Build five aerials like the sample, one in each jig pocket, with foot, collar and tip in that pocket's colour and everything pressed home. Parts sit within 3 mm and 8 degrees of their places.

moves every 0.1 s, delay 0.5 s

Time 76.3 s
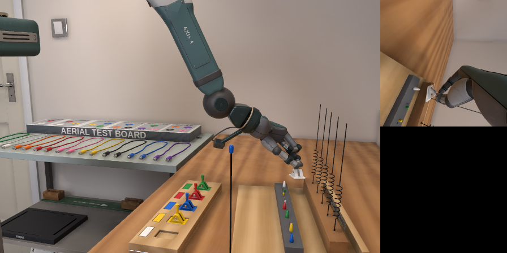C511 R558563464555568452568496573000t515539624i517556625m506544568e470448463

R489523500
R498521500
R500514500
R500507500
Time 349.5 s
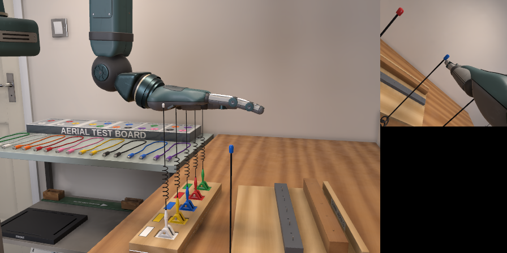C511 R510539413544588483583453469030t555604575i527643597m504653602e458418429

R503503500
R503494500
R503485500
R501479500
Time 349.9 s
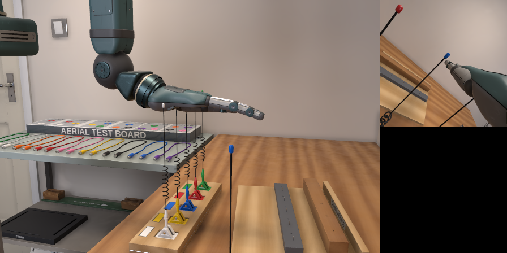C511 R509540413539591485585458468030t555604575i527643597m504653602e457416429

R499479500
R499485496500501498500
R498491491500502499500
R494496481500504500500
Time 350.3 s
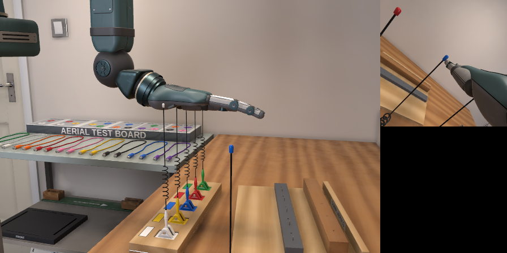C511 R510538413541590484584456468030t555604575i527643597m504653602e456414429

R491499472500506500500
R490500469500507500500
R491500472500506500500
R494500481499504500500
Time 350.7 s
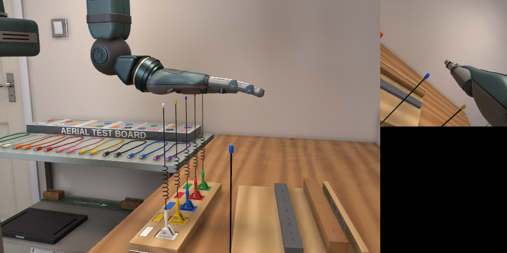C511 R510530412544588483582453467030t555604575i527643597m504653602e453409429

R496500489499502500500
R498500494500501500500
hold
hold
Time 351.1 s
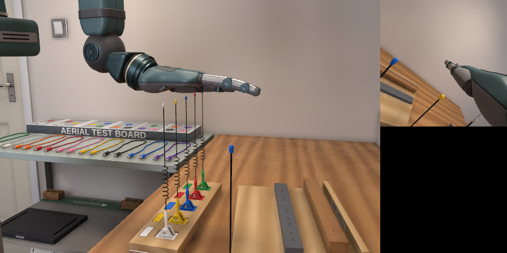C511 R506530400542588479579453460030t555604575i527643597m504653602e450409423

R500500500500500500500
R500501500
R499506501
R499512502
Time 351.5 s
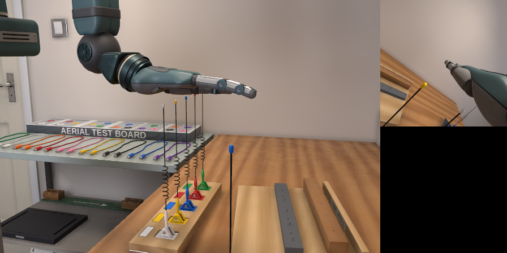C511 R505529396541588477578453458030t555604575i527643597m504653602e449409422

R500515501
R500515500
R500513500
R500511500
R500513501
